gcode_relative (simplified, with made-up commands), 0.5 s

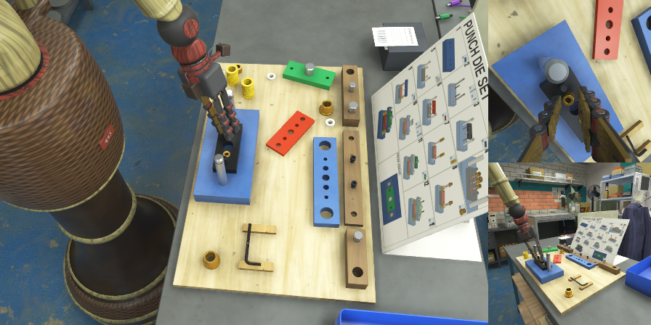R 452 110 959, 28 -10 -96, 90 -32 30, 26. Base. Camera 713 -472 1774, -19 51 -84, 96 28 -5

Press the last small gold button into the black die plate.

G91 G1 X1.1 Y0.3 Z-0.5
